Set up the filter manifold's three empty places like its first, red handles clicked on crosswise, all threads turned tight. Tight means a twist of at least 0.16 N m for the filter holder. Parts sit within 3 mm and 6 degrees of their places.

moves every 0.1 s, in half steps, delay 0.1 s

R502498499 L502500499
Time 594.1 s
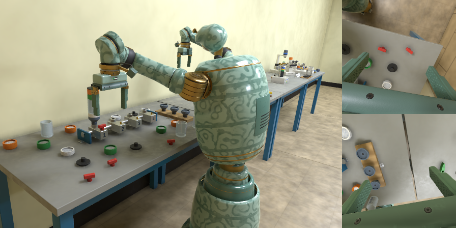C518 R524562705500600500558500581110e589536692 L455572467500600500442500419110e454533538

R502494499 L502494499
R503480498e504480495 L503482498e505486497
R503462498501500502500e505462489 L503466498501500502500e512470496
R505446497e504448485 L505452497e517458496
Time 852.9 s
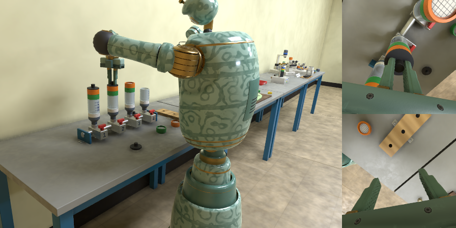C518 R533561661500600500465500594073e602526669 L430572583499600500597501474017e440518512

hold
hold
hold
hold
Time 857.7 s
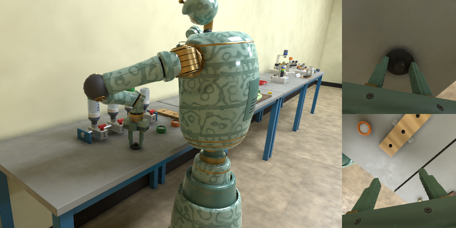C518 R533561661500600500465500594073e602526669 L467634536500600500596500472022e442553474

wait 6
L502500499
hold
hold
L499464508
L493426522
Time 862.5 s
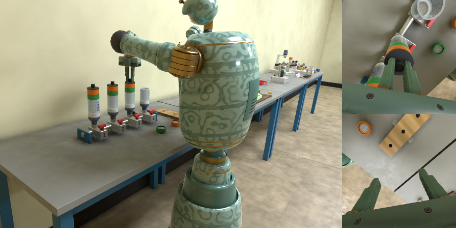C518 R533561661500600500465500594073e602527669 L447572607500600500595500469017e451517535

hold
hold
L499500498500500500515
hold
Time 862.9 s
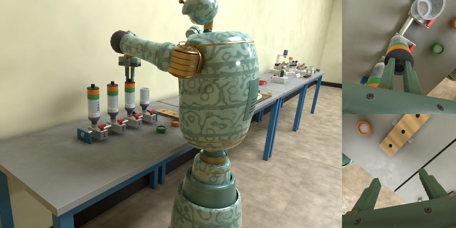C518 R533561661500600500465500594073e602527669 L447572607500600500595500469032e451517535

hold
hold
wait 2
R475516481500490500500 L500468493
R446532462500480500500 L499438481500500500509
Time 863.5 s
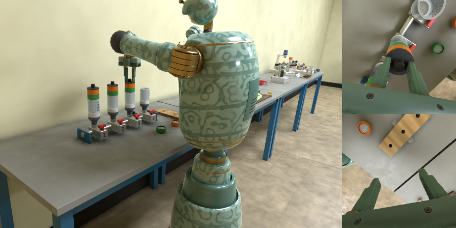C518 R530563658500600500460500592073e600527670 L447568606500600500595500470032e451516534

R425548445500472500500 L495434447
R420556434498468501500 L495450413500500500509
R420560424498466501500 L494462387500498500500
R426562418501466502500 L494470375500498500509
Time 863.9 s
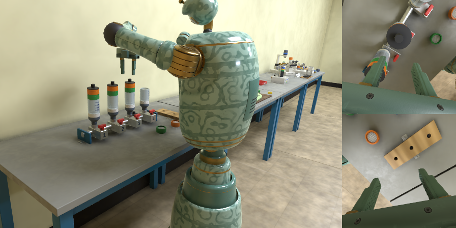C518 R514575645501600500441501581073e581530676 L446558588500600501595501470059e444508519

R433566415501466502500 L494478373
R440570410500466503500 L493482371497498500508
R447572410498464501500e396538487 L494486370
R455574407498464501500 L494488370497498500507
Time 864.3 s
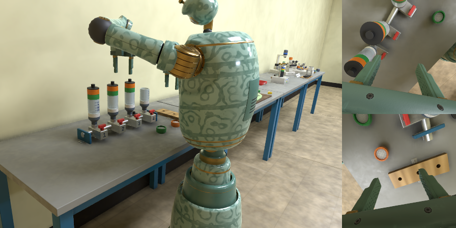C518 R503588629501600500425500566073e558538675 L445555565499600501596501471067e439506493

R464576406498466501500 L494492370
R471578406500466503500 L494496370
R478580406501466502500 L494500370
R482582405501466502500 L494502370499498498500
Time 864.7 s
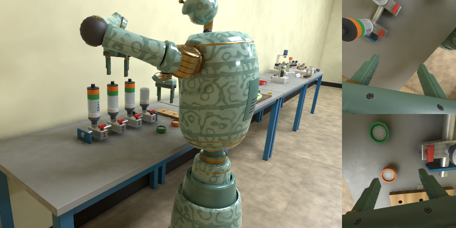C518 R496604610500600500411500545073e539548668 L444554538499600500596501472074e443507466

R488582409498466501500 L494506370
R492582415498466501500 L494510370
R497572436498472501500 L494512370497498500500
R500556461501480502500 L493514371
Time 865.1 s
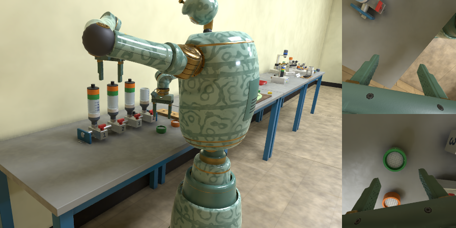C518 R494621593501600500403501524073e527559657 L442556511500600501596500473074e455514441

R500532483501490502500 L494518373
R501512494498496501500 L494520380
L496518400498498501500
L497514426
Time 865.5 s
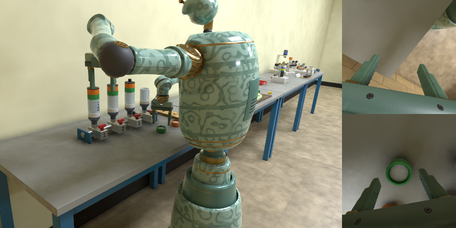C518 R494625590500600500402500519073e526562655 L441560487500600501597500474074e472526425

L499508460
L500504486497500500500
hold
hold
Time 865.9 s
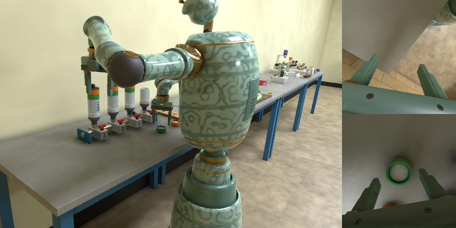C518 R494625591500600500402500519073e526562655 L441561482500600500597500474074e475528423

R501518502
R502536503
R502542503
R501536502
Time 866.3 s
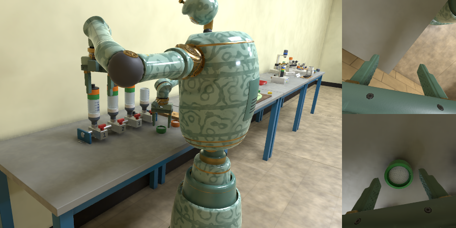C518 R494631591500600500402500519073e528565654 L441561482500600500597500474074e475528423

R502526499
R502514499
hold
R500500500
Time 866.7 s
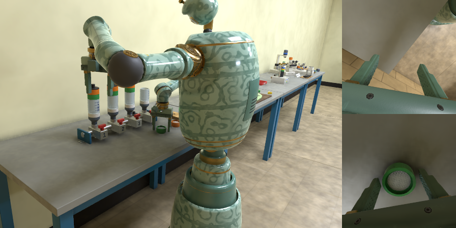C518 R494635591500600500402500519073e529567654 L441561482500600500597500474074e475528423

R500500500501500502478
hold
hold
hold
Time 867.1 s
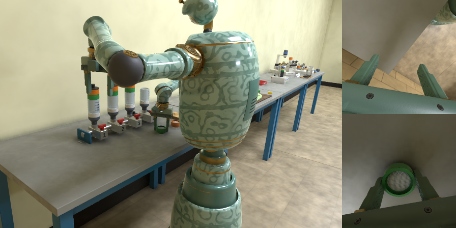C518 R494635591500600500402500519055e529567654 L441561482500600500597500474074e475528423

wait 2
R496460508e488470511
R489418515
R477390530
R469382543
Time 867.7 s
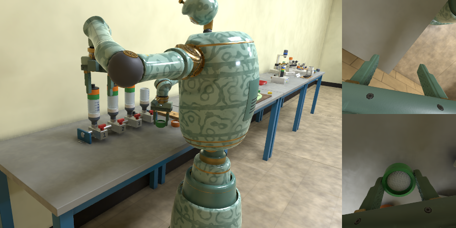C518 R492621594499600500402499519055e527558658 L441561482500600500597500474074e475528423

R462376551
R460376555
R460378555
R460380555
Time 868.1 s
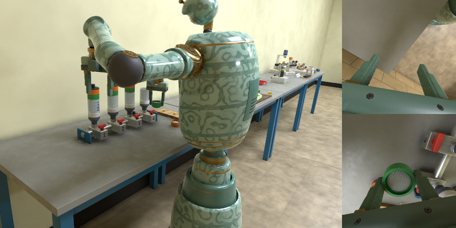C518 R484596605499600500402499519055e527541663 L441561482500600500597500474074e475528423

R457384557
R455398561
R445436575
R439478584500500500500
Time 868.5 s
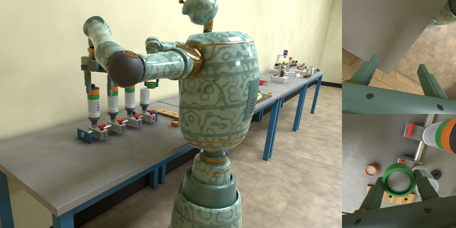C518 R474576618500600500402500519055e529528665 L441561482500600500597500474074e475528423

R447514574
R462532554
R481526525
R494512509
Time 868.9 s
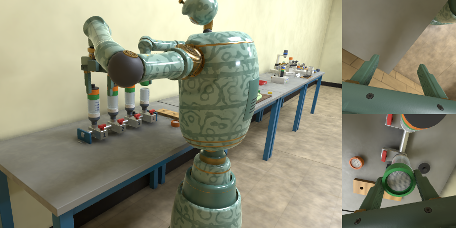C518 R465579630500600500402500519055e529529665 L441561482500600500597500474074e475528423

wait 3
R502500499
hold
R500500497
R500500497
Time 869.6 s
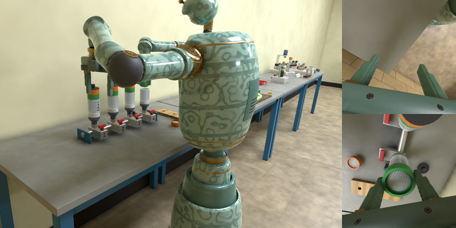C518 R465580630500600500402500519055e529529665 L441561482500600500597500474074e475528423

hold
hold
R503502500
R503504505
R505508507
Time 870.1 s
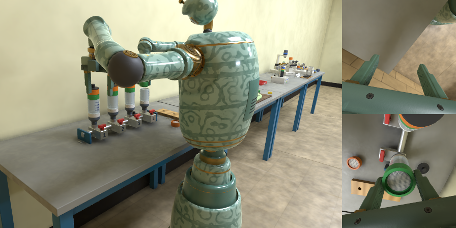C518 R466581630500600500402500519055e529529666 L441561482500600500597500474074e475528423

R503508508
R502508506
R503508505
R502510503
